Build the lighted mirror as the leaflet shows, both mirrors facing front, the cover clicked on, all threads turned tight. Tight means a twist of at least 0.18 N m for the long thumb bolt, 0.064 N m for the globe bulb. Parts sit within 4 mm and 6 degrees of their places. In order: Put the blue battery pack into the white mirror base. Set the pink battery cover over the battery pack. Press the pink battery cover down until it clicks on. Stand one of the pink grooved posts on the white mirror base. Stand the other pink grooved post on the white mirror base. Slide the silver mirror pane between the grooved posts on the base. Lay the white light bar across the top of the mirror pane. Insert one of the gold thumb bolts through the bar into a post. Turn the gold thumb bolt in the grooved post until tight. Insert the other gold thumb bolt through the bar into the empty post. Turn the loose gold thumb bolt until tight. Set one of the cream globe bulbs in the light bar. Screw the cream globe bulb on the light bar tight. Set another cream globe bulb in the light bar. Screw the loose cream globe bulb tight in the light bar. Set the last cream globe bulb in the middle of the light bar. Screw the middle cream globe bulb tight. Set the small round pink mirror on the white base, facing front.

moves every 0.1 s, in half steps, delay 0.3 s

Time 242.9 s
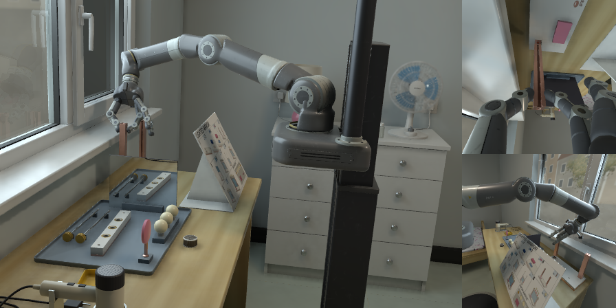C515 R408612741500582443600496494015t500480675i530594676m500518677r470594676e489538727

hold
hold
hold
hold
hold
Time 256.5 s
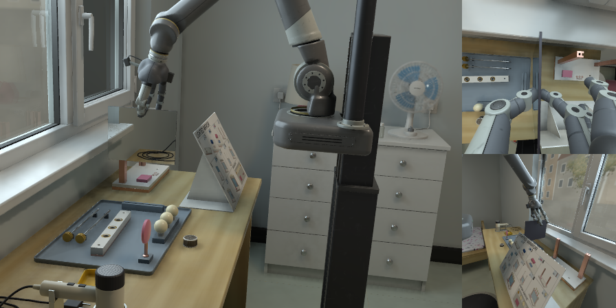C515 R431580697473595514511489599000t500488675i530594676m500509678r470594676e532460680

R480456571500454500500
R480468575500450500500
R480478581500448500500
R478488585500446500500
R476496587500442500500
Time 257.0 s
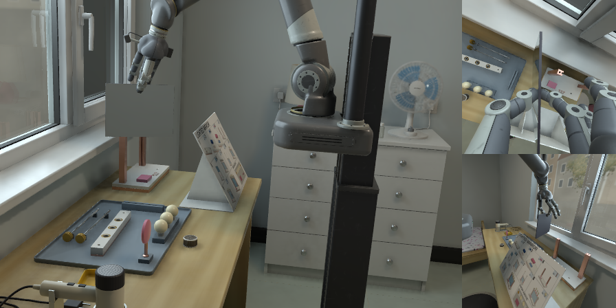C515 R426566716470595501469489595000t500488675i530594676m500509678r470594676e534461689

R476500587500442500500
R476500589500442500500e460550584
R475498591500442502500
R475498595500444502500
R476500589500450500500
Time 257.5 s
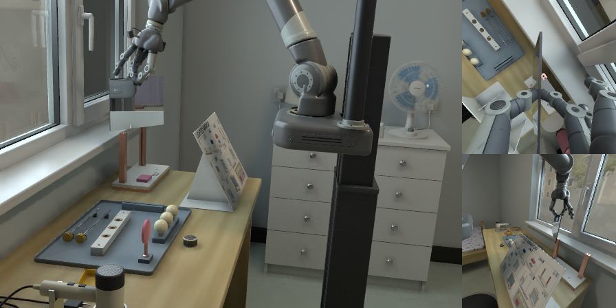C515 R419564740474596485425490565000t500488675i530594676m500509678r470594676e523471709

R476500581502458500500
R478500571502468502500
R483500557500476502500
R490508540500484500500
R493516522502488500500
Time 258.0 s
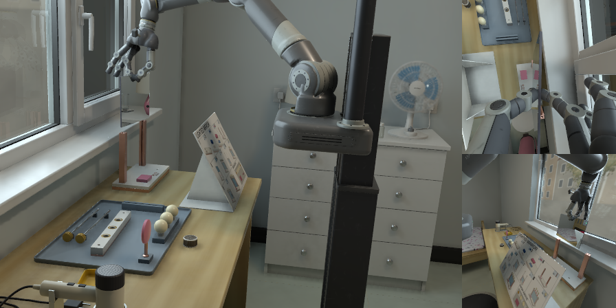C515 R413565763483595475404489526000t500488675i530594676m500509678r470594676e509493728

R496512508
hold
hold
hold
hold
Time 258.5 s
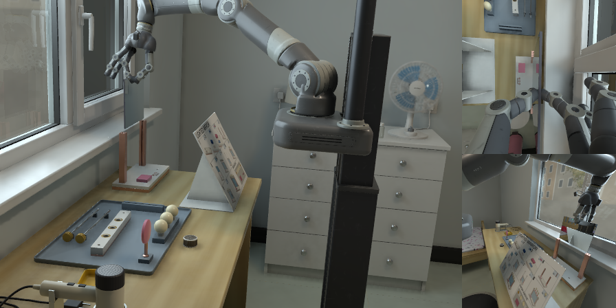C515 R411568769485595474402489517000t500488675i530594676m500509678r470594676e504502732

hold
hold
hold
hold
R502500500
R502502498500500502500
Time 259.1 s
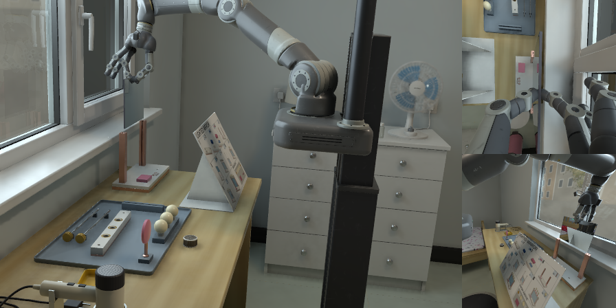C515 R411568769485595474402489517000t500488675i530594676m500509678r470594676e504502732

R502504496
R502506496500500502500
R502506498
R502506500500500502500
R502506500
R502508500
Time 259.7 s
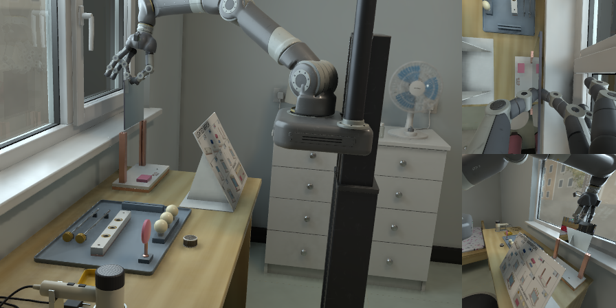C515 R412569768484595474402488517000t500488675i530594676m500509678r470594676e506500732

R500506500
R498506500
R498504498
R500504498
R502504500
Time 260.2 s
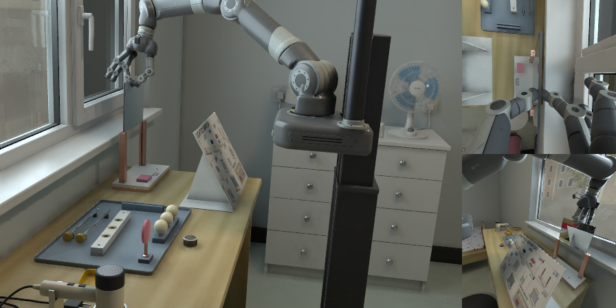C515 R412571768483595474402487517000t500488675i530594676m500509678r470594676e506500732

R504504500
R502504500
R500504498
R500504498
R500504500
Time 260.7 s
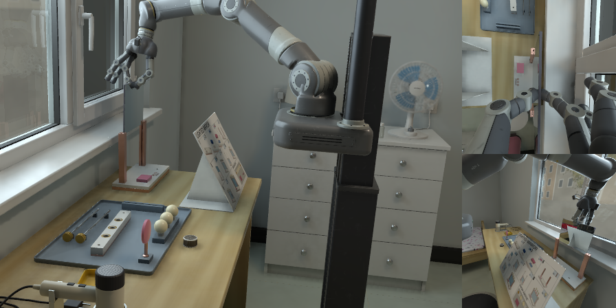C515 R412573768483595474402487517000t500488675i530594676m500509678r470594676e506500732

R500502500
hold
hold
hold
hold
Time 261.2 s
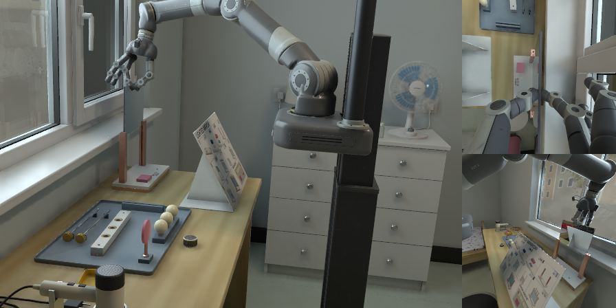C515 R412574768483595474402487517000t500488675i530594676m500509678r470594676e506500732

R500510500
R500522500
R500532500
R502538500
R502546500
R500550500
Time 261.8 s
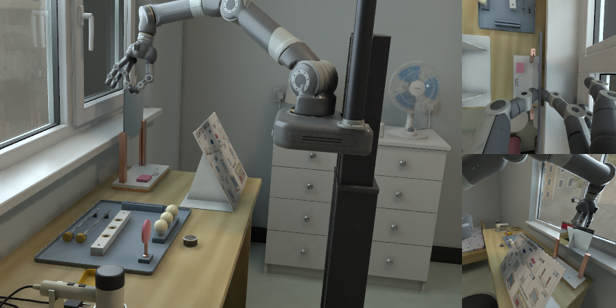C515 R412579768483595474402487517000t500488675i530594676m500509678r470594676e506501733

R500556500
R502562500
R502564500
R500562500
R500558500
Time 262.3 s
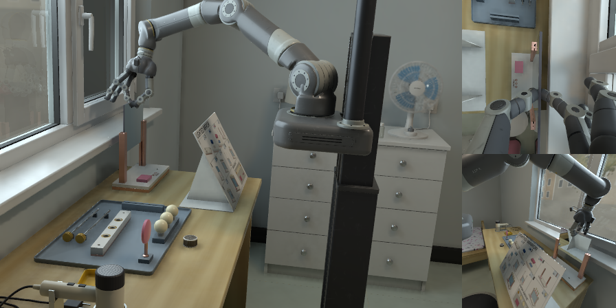C515 R412595768483595474402487517000t500488675i530594676m500509678r470594676e505505735

R502552500
R502546500
R500538500
R500532500
R500524500
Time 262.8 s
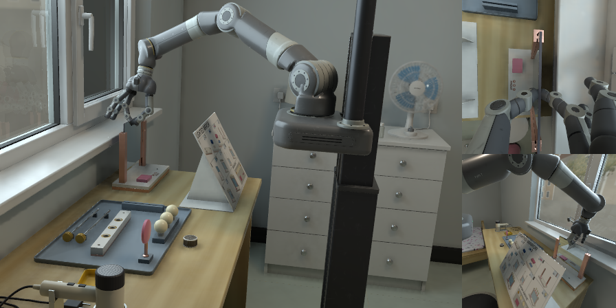C515 R412610768483595474402487517000t500488675i530594676m500509678r470594676e503511738

R502516500
R502512500
R500506500
hold
hold
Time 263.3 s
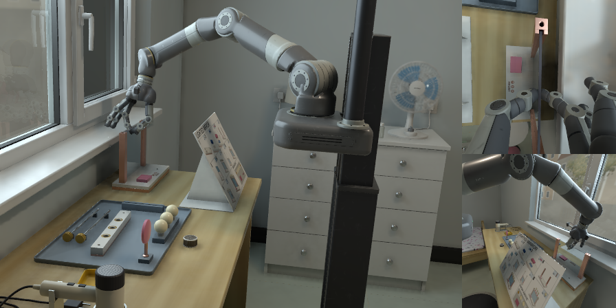C515 R412617768483595474402487517000t500488675i530594676m500509678r470594676e502515739

Rt500520490m500468481
Rt500507497m500488495
Rt500499500m500501500
Rt500498500m500502500
Rt500497500m500503500
R502496500t500496500m500503500
R502484502t500488500i500514493m500512499r500514493
R504470504t500491500i500520489m500510499r500517491
R504462506m500507500r500521488
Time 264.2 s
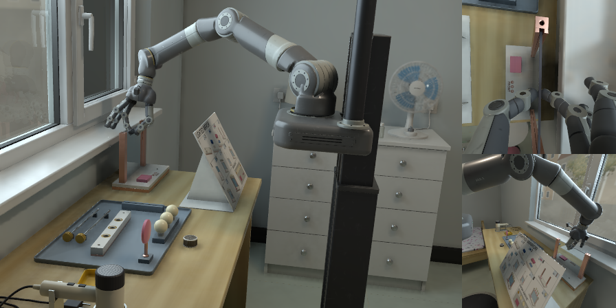C515 R412617768483595474402487517005t500484675i530594676m500513678r470594676e502514739

R506462506i500514490r500514490
R504476504i500511492r500512491e510494506
Ri500509493r500509493e506502506
R500500500i500506495r500506496
Rr500503498
